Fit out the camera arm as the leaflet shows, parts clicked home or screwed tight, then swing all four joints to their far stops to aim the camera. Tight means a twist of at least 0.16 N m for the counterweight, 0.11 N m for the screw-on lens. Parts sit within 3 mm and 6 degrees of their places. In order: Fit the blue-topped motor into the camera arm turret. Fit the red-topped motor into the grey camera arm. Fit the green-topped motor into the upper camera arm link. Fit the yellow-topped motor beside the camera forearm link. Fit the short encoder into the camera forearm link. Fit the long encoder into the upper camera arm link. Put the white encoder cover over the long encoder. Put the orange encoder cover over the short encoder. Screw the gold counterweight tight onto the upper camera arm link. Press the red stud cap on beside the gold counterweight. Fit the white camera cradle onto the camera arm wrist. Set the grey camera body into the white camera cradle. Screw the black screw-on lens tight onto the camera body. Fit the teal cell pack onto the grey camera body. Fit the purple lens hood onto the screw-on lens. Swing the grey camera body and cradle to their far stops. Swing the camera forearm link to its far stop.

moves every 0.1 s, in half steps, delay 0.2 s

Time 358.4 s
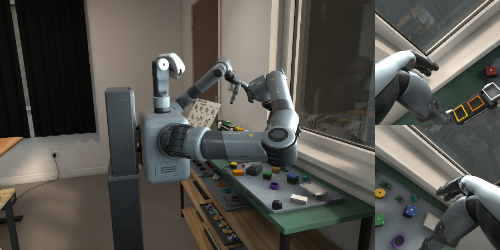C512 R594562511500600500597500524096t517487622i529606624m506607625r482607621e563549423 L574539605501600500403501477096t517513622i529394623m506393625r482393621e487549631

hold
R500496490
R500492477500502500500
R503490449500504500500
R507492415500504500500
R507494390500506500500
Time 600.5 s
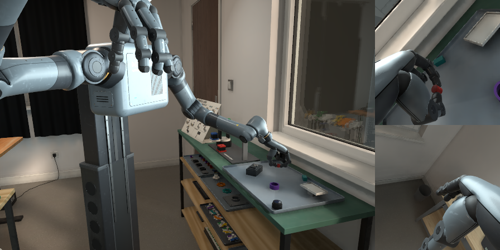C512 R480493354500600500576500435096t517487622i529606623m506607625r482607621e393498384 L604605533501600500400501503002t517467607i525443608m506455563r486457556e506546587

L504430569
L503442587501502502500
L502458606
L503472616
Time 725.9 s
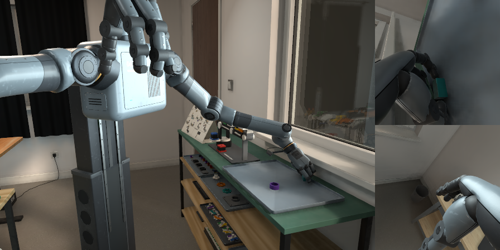C512 R482493337500600500577500436096t517487622i529606623m506607625r482607621e394498366 L635619527550586506486501599026t517483608i527425609m506456575r487460567e529541552

hold
L496500501500508500500t500497500i500503500
L493500501500516500500t500492500i499509500
L497500500500512500500t500488500i499512500
Li499512500
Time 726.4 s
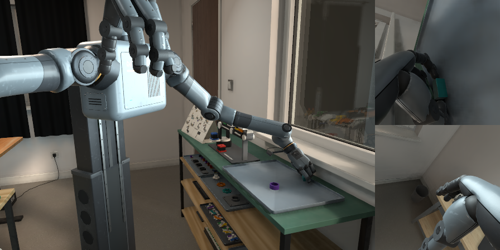C512 R482493337500600500577500436096t517487622i529606623m506607625r482607621e394498366 L634619527550586506488500599025t517482608i527425609m506456575r487460567e529541551

Lt500499500i500501499
L498500501t501501499i500503497m500500499r500500499
Lt502498498i500506495m500500497r500500497
Lt501495498i499508496
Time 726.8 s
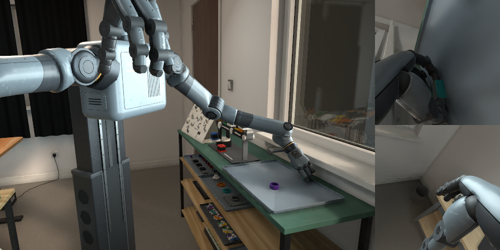C512 R482493337500600500577500436096t517487622i529606623m506607625r482607621e394498366 L634619527550586503493501600016t516476609i526432611m506456575r487460567e530540551

Lt501494498m500500497r500500497
Lt500493498i499510497m500500497r500500497
L494492499m500500497r500500497
L486488498m500500497r500500497
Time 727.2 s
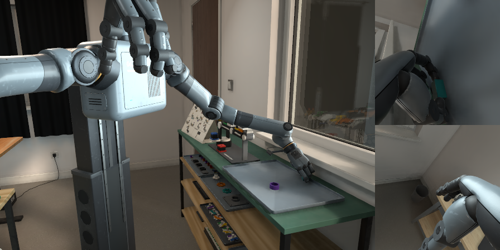C512 R482493337500600500577500436096t517487622i529606623m506607625r482607621e394498366 L634619527550586503493500600016t517477607i526432609m506456572r487460564e530540551

L470492498i499510495m500500497r500500497
L456496497
L448498496m500500497r500499497
L449498494
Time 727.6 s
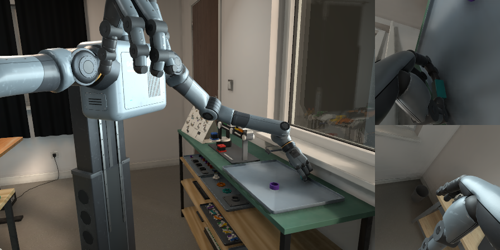C512 R482493337500600500577500436096t517487622i529606623m506607625r482607621e394498366 L631617527550586503493500600015t517476607i526433610m506456568r487460560e526542555

L452500495
L458500495m500499498r500499499
L475500497
hold
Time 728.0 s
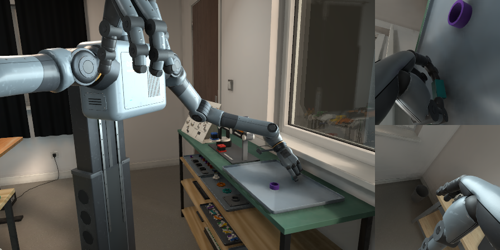C512 R482493337500600500577500436096t517487622i529606623m506607625r482607621e394498366 L620617526550586503493500600015t517476607i526433610m506456565r487459557e514546564

L500502500
hold
hold
hold
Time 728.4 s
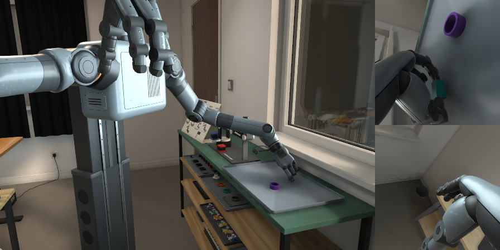C512 R482493337500600500577500436096t517487622i529606623m506607625r482607621e394498366 L617617526550586503493500600015t517476607i526433610m506455564r487458557e511546566

L498506501
L500512500
L500510500
hold
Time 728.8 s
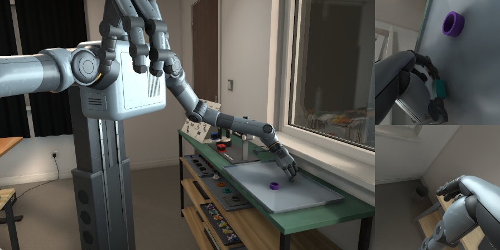C512 R482493337500600500577500436096t517487622i529606623m506607625r482607621e394498366 L617618526550586503493500600015t517476607i526433610m506455564r487458557e512546565

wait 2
Lt501497499i500506497
Lt500501500i500501500
Li500499500
Lt500502500i500498500
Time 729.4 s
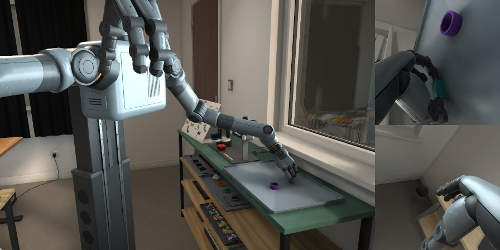C512 R482493337500600500577500436096t517487622i529606623m506607625r482607621e394498366 L617619526550586503493500600015t517476607i526433610m506455564r487458557e512546565

Lt500502500i500498500
Lt500503500i500497499
Lt500508500i501492499m500501504r500501504
Lt501506500i501494499m500500506r500502506
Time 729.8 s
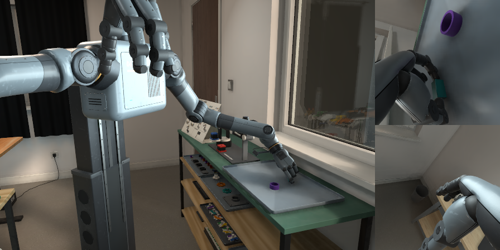C512 R482493337500600500577500436096t517487622i529606623m506607625r482607621e394498366 L617619526550586503493500600019t517478607i526430610m506455564r487458557e512546565

Lt500503500m500500506r500502507
Lm500500506r500501506
Lm500501505
Lm500501504
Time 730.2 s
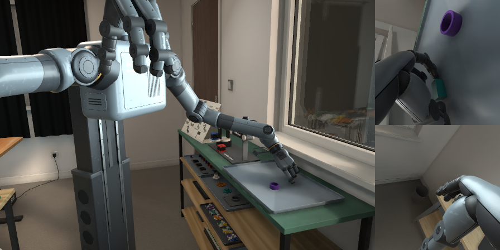C512 R482493337500600500577500436096t517487622i529606623m506607625r482607621e394498366 L617619526550586503493500600028t517484607i527424609m506455569r487460562e512546565

Lr500500501
Lm500500501
Lr500500501
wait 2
L486476498
L472452497
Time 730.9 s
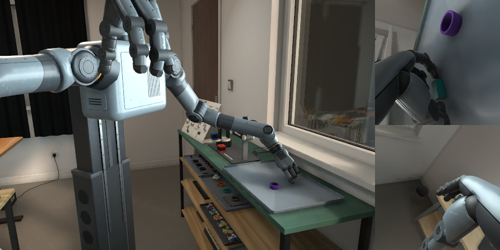C512 R482493337500600500577500436096t517487622i529606623m506607625r482607621e394498366 L617619526550586503493500600027t517483607i527424609m506456575r487460567e512546565

L468442498
L470448498
L483468498
hold
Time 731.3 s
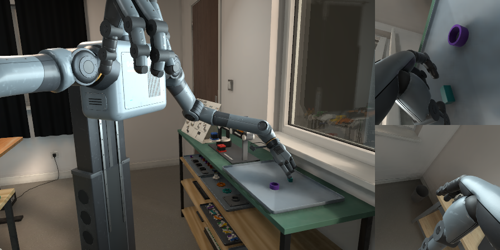C512 R482493337500600500577500436096t517487622i529606623m506607625r482607621e394498366 L612611526550586503493500600027t517483607i527424609m506456575r487460567e506545571

hold
L500502500
hold
Lt500502503i500497505m500500504
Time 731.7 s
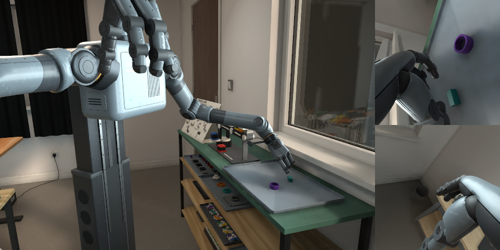C512 R482493337500600500577500436096t517487622i529606623m506607625r482607621e394498366 L610607526550586503493500600027t517483607i527424609m506456575r487460567e504544573

Lt500509512i501488513m500495522
Lt500520515i502477514m500473542
Lt500526511i502475509m500448545
Lm500447528
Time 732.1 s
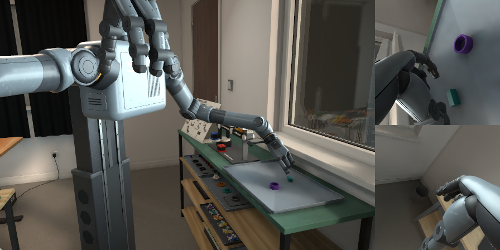C512 R482493337500600500577500436096t517487622i529606623m506607625r482607621e394498366 L610607526550586503493500600031t517486611i527419615m506456581r487460567e504544573

Lm500464509
Lt501504499i500498500m500480500
hold
hold
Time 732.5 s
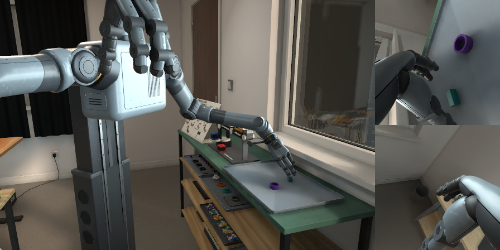C512 R482493337500600500577500436096t517487622i529606623m506607625r482607621e394498366 L610607526550586503493500600096t516511622i529394624m506403625r487460567e504544573

Lt500501500
L500498500500498500500t500490502i500504501m500505500
L497492500500494503500t500484502i499510501m500510500
L497490500499486506500t500488501i499511500m500512500
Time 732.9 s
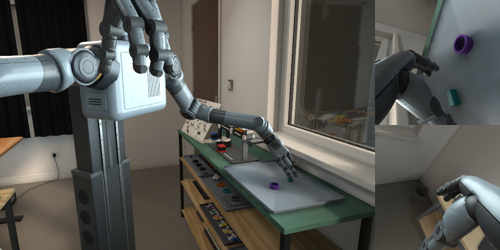C512 R482493337500600500577500436096t517487622i529606623m506607625r482607621e394498366 L610607526550586503493500600096t517513622i529395624m506393625r487460567e504544573

L502492499500474510500t500491500i499509499m500512500
L506494495501462514500i499507499m500512500
L511496494499452518500i499511500m500512500
L512496496497446518500t499498498i499512500m500512500
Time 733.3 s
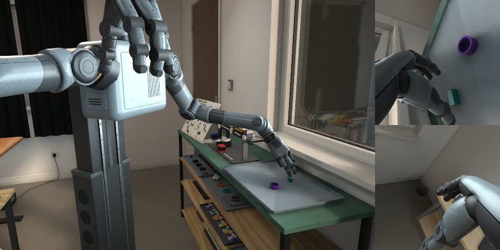C512 R482493337500600500577500436096t517487622i529606623m506607625r482607621e394498366 L610606526546589508483500598076t517499625i528408625m506405625r487460567e503545573

L512494498495444519500t499493500i499512500m500512500
L510494500492444519500t500488500i499512500m500512500
L513494500491446517500t500489500i500505500m500507500
L511496501488446517500t500490500i499505500m500505500
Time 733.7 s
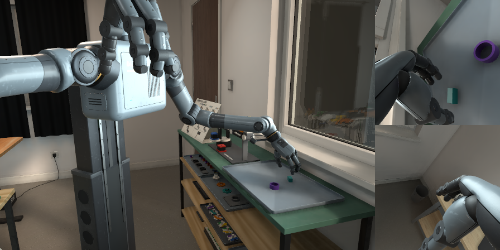C512 R482493337500600500577500436096t517487622i529606623m506607625r482607621e394498366 L611605525527594520447496585058t517495624i527421625m506420625r487460567e504550565

L511496501487446516500t500490500i500503500m500503500
L511496501486444514500t500496499i500505499m500504499r500500499
L508496501484446512500t500500499i500502500m500501500r500499500
L508496504486448511500t500497500m500501500r500499500
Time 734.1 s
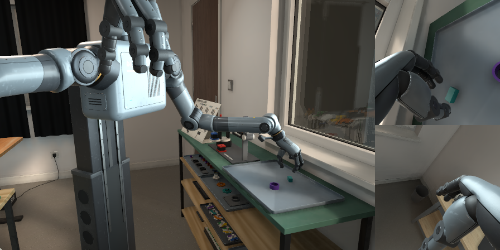C512 R482493337500600500577500436096t517487622i529606623m506607625r482607621e394498366 L613604526505598518419494558037t517482624i526428625m506428625r487460567e506554556

L508496504486456508500t501489499i500504500m500504499r500500499
L507500502489466506500t500500501i500499500m500501500r500501500
L508508501493480503500t500499500i500499500m500499500
L508512501496490501500r500500501
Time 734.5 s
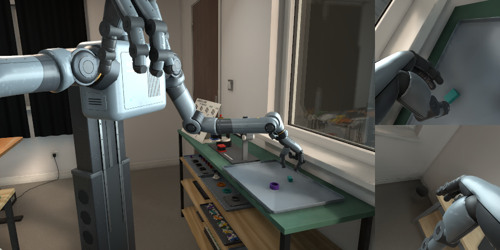C512 R482493337500600500577500436096t517487622i529606623m506607625r482607621e394498366 L614604526492599506404491525030t517477623i526431625m506431624r487459566e508556549

hold
hold
hold
hold
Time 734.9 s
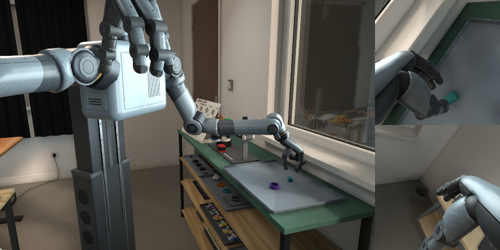C512 R482493337500600500577500436096t517487622i529606623m506607625r482607621e394498366 L616605526490599501402490515030t517476623i526430625m506430624r487460567e509557546

L496522498
L493544498500502500500
L493552498
L497544500
L500526500
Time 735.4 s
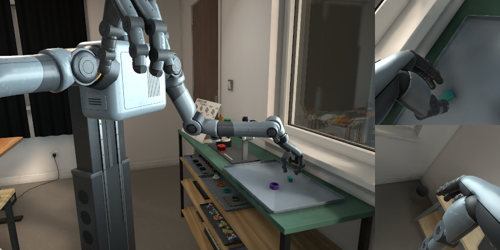C512 R482493337500600500577500436096t517487622i529606623m506607625r482607621e394498366 L615610525490599501402490516030t517476623i526430625m506430624r487460567e508557546

L500508500
hold
hold
L500500500t500495500i500505500m500505500
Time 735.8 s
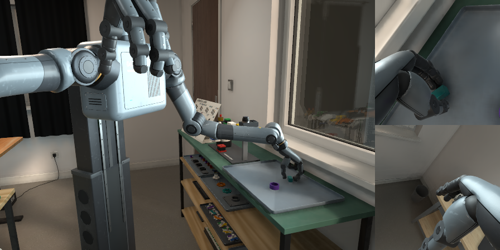C512 R482493337500600500577500436096t517487622i529606623m506607625r482607621e394498366 L615616525490599501402490516030t517476623i526430625m506430624r487460567e508557545

L499502498
Li500505500m500505500
Lt500497500i499505500m500505500
Lt500497500i500505500m500505500
Lt500497500i499505500m500505500
